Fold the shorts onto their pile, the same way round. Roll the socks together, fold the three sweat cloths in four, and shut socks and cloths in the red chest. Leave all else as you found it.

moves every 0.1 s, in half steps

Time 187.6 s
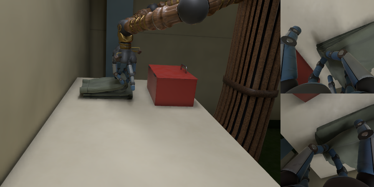C519 R477581591500600500411500455002t500494677i616500677m503516678r384500677e524480680 L484581536500600500411500454001t500507676i615500677m497487676r384500677e549486458

R527516506 L528518501
R527518506 L528518501
R524516504 L523516501
R518514502 L516514501
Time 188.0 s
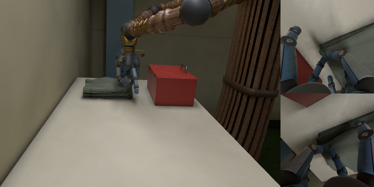C519 R482585592500600500411500455002t500494677i616500677m503516678r384500677e526483682 L489585536500600500411500454001t500507676i615500677m497487676r384500677e551488456

R513512501 L514512500
R513512501 L514512500
R514512504 L516512501
R514512504 L513512501
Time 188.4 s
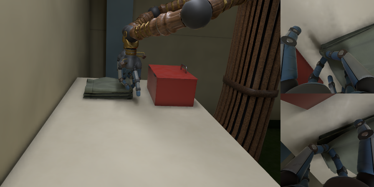C519 R484588593500600500411500455002t500493677i616500677m503516678r384500677e527485682 L491588536500600500411500454001t500507676i615500677m497487676r384500677e552490456

L509506501
R504502500
hold
hold
R505498503t500518488m497472482 L506500499t500485490i501500500
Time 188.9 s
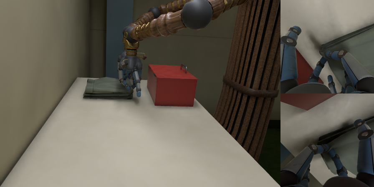C519 R485589592500600500411500455002t500493677i616500677m503516678r384500677e528486682 L491589536500600500411500454001t500507676i615500677m497487676r384500677e553491456

Rt500508493i507500496m497482488r492500496 L507498500t500494494i509500496m503515489r492500496
R506496502t500488500i517500491m497501497r483500491 L508498498t500511500i520500489m503496498r483500491
R508496503t500480502i523500487m497515501r471500481 L508496498t500523503i523500486m503483502r473500483
R508496503t500475502i520500487m497519502r477500484 Lt500520502i520500486m502479504r477500484
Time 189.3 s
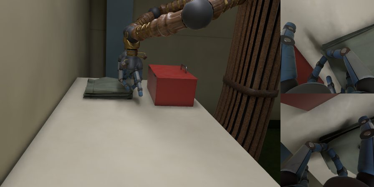C519 R485589593500600500411500455014t500484677i631500669m501517675r369500669e528486683 L492589536500600500411500454014t500517676i631500669m499484675r369500669e553491456

Rt500481501i514500489m499519503 L506496499t500518503i515500489m501481505
R504496500t500492500i509500492m500508502r494500495 L507496500t500507501m500492502r493500494
R506496502t500499500m500502501 Lt500503501
L504498500t500499500m500501500
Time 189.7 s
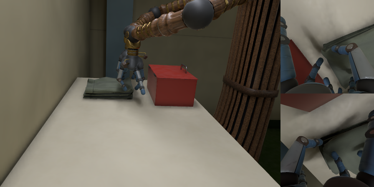C519 R486588593500600500411500455048t500467679i645500658m500534679r354500657e528485684 L493588536500600500411500454047t500533679i645500658m500467679r355500658e554491455

R504498500m500498500 L504498500
R506498499m500499500 L504498500
hold
R503498499 L503498499
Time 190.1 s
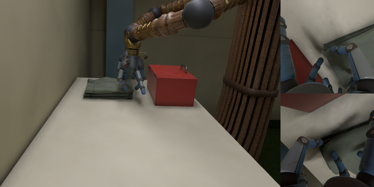C519 R487588593500600500411500455045t500467679i646500657m500532679r354500657e528485684 L494588536500600500411500454045t500532679i646500658m500468679r354500658e554491455

hold
R502496501 L503496499
R502486504e494488498 L504486498
R503474507 L503474495
R503470507 L504470493
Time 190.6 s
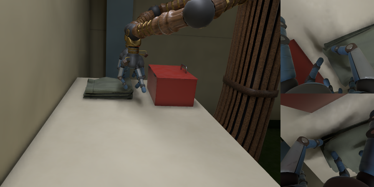C519 R487585594500600500411500455045t500467679i646500657m500532679r354500657e528483685 L494585535500600500411500454045t500532679i646500658m500468679r354500658e554490454

R503470507 L506470494
R505470508 L506470494e497482493
R505470508 L504470493e495478492
R503472507 L504472493e498484492
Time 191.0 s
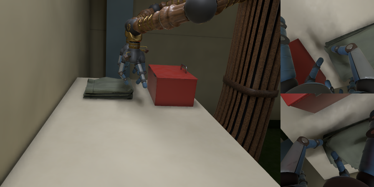C519 R487578596500600500411500455045t500467679i646500657m500532679r354500657e528480688 L495578534500600500411500454045t500532679i646500658m500468679r354500658e554485451

R502468508 L504468491
R494448513500494500500 L501448484
R488426518500488500500e494454513 L495426475
R486418522501486498500e492444512 L490418472
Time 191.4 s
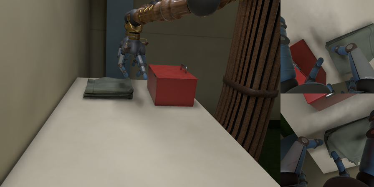C519 R485566599500600500414499449045t500467679i646500657m500532679r354500657e528473691 L494566530500600500411500454045t500532679i646500658m500468679r354500658e555480447

R485418524501486498500e495450511 L491418470
R485418524500488500500e499454513 L491418470
R486418522500488500500e500456512 L491418470
R486418522501486498500e499454509 L491420473
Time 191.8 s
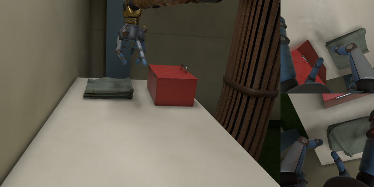C519 R482548604500600500420500441045t500467679i646500657m500532679r354500657e529462696 L491547523500600500411500454045t500532679i646500658m500468679r354500658e556470442

R484418521500486500500e498452506 L491420473
R483418522500488500500 L491418470
R486424522500488500500 L492422471
R492454512 L496452483
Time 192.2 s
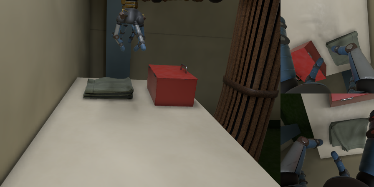C519 R478531609500600499426499433045t500467679i646500657m500532679r354500657e530452699 L489531517500600500411500454045t500532679i646500658m500468679r354500658e558460438

R500486504501498498500 Le496488502
hold
L500500500500500500500
hold
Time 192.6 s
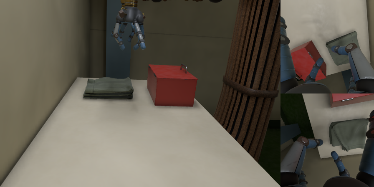C519 R478531609500600500426500433045t500467679i646500657m500532679r354500657e530451699 L489531517500600500411500454045t500532679i646500658m500468679r354500658e558459438

hold
L504498500
R504498500 L503498502
L503498502
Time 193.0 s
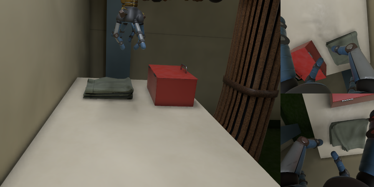C519 R478531609500600500426500433045t500467679i646500657m500532679r354500657e530451699 L489530517500600500411500454045t500532679i646500658m500468679r354500658e558459438

hold
hold
R532494483500506500500 L530496483500492500500
R563492465500512500500e496498495 L557492468500484500500
R575490458502514501500e491498487 L567490460500482500500
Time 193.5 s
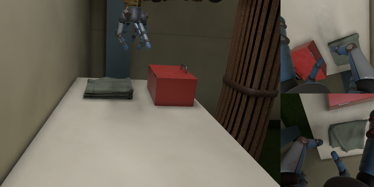C519 R484530605500600500423500437045t500467679i646500657m500532679r354500657e530450699 L495530514500600500414500449045t500532679i646500658m500468679r354500658e563459433

R573488457500516500500e489496484 L565490459500482500500
R570490457500516500500 L564492460500482500500
R571492460500514500500 L562492464501480498500e553500463
R570492462498514499500 L562492464499480497500e551492466
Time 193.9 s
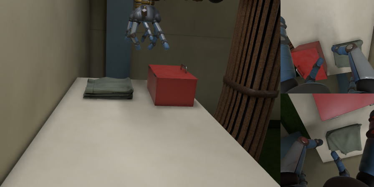C519 R500528596499600501416499446045t500467679i646500657m500532679r354500657e528449696 L509528505499600500422499437045t500532679i646500658m500468679r354500658e575459424

R570494462499514497500 L562492464499482497500
R571494460499514497500 L563492465501482498500
R571490460498514499500 L564490463501482498500
R572490458498514499500 L564490463498482499500
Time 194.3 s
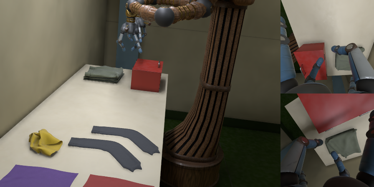C521 R499611839499600500403499476045t500467679i646500657m500532679r354500657e530534939 L488611749499600501419500442045t500532679i646500658m500468679r354500658e537543656

R557492451501514498500 L551492456498482499500
R537496471501508498500e482496480 L532494474
Le503494497
L500498504499500497500
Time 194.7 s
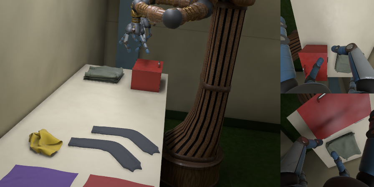C521 R508610832500600501402500482045t500467679i646500657m500532679r354500657e526533934 L495610742499600500424500435045t500532679i646500658m500468679r354500658e545543651

hold
hold
hold
R531508482500506500500 L529502486500490500500
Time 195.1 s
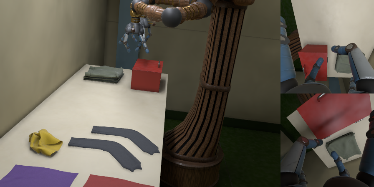C521 R507610832500600500402500482045t500467679i646500657m500532679r354500657e526533934 L495610743500600500424500435045t500532679i646500658m500468679r354500658e545543651

R555518463500512500500 L555506474500480500500
R565520454500514500500 L566508468500478500500
R562520455500514500500 L564508467500478500500
R561522459500512500500 L562508468500478500500
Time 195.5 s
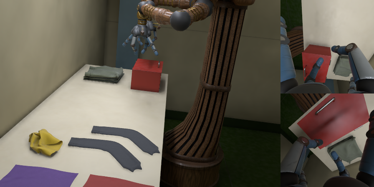C521 R519614823500600501400500492045t500467679i646500657m500532679r354500657e521538926 L507612736500600500435500424045t500532679i646500658m500468679r354500658e558545645

R563522460498512499500 L560508472500478500500e561504476
R561522459498514499500 L562506472499478497500
R561522459500514500500e473520449 L563506471499478497500
R561522459500512500500 L559508469501478498500
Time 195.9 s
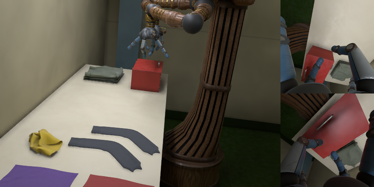C521 R533620814500600501400500503045t500467679i646500657m500532679r354500657e515543915 L521614729500600500449500414045t500532679i646500658m500468679r354500658e573547639

R558518460500510500500 L541506477501484498500
R538510478498506499500 L518502492
R512504496498502499500
R500500504
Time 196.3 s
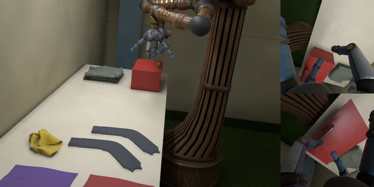C521 R541622808500600500400500508045t500467679i646500657m500532679r354500657e512547908 L526615726500600501456501410045t500532679i646500658m500468679r354500658e580548637

hold
hold
hold
R511518494500502500500
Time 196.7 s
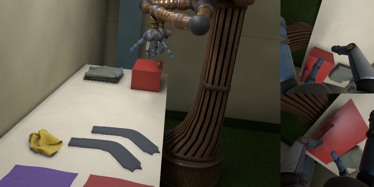C521 R540622808500600500400500508045t500467679i646500657m500532679r354500657e512547907 L526615726501600500456501410045t500532679i646500658m500468679r354500658e580548637

R519540490
R521546491
R521544491499502502500e498528482
R523546492e499526480
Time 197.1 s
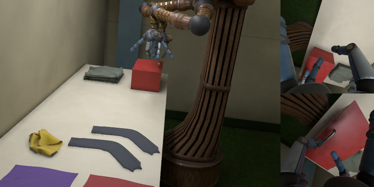C521 R544632805500600500400500510045t500467679i646500657m500532679r354500657e511554903 L526615726501600500456501410045t500532679i646500658m500468679r354500658e580547637

R521544491500502500500e500530483
R513536494e502524490
R506528500
R503524503
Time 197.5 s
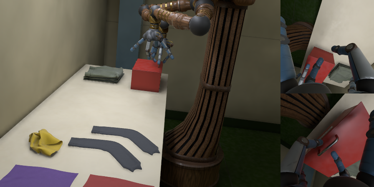C521 R547640804500600501401500510045t500467679i646500657m500532679r354500657e512559901 L526615726501600500456501410045t500532679i646500658m500468679r354500658e580547637

R503524503
R502524501
R502524501
R502514501
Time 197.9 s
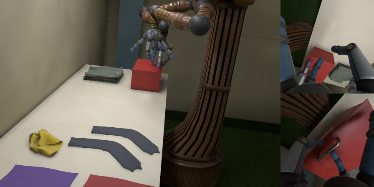C521 R547646804500600501401500510045t500467679i646500657m500532679r354500657e513562901 L526615726501600500456501410045t500532679i646500658m500468679r354500658e580548637

hold
hold
Rt500505500m500495500
hold
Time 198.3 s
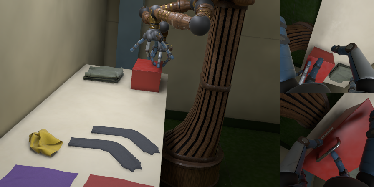C521 R547646804500600500401500510041t500470679i646500657m500530679r354500657e513563901 L526615726501600500456501410045t500532679i646500658m500468679r354500658e580548637

Rt500505500
Rt500505500m500495500
Rt500505500m500495500
Rt500502500
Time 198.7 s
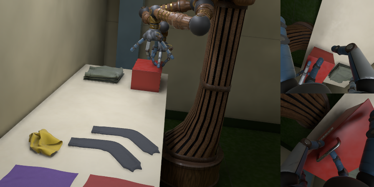C521 R547646804500600500401500510030t500474679i646500657m500525679r354500657e513563901 L526615726501600500456501410045t500532679i646500658m500468679r354500658e580548637

R501500503t500499500m500495500
Rm500495500
Rm500495500
Rm500495500
